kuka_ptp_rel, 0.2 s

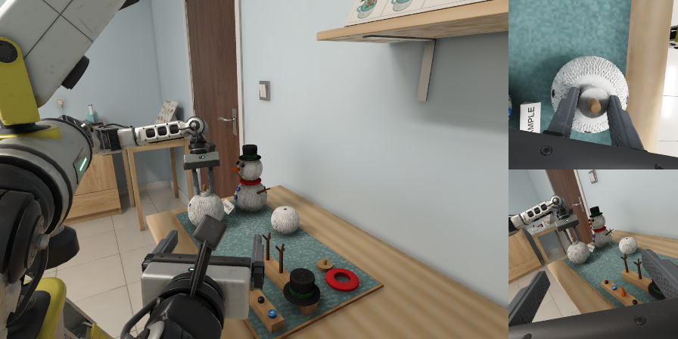R joints -19 24 37 143 -67 75 -41, 285 -178 270, 41 91 -7, 91 -41 -5, 110. L joints 32 75 -27 104 -84 92 -69, 382 357 133, -2 -32 -95, -100 2 1, 34. Torso joints 385. Base. Camera 205 -544 498, 35 89 -31, 93 -37 -2

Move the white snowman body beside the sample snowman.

R: PTP_REL {A1 0.02, A2 0.01, A3 -0.05, A4 -0.02, A5 -0.04, A6 -0.02, A7 0.01}
L: PTP_REL {A1 2.73, A2 0.06, A3 1.07, A4 1.36, A5 0.52, A6 1.08, A7 8.22}
L: GRIP(0.2)
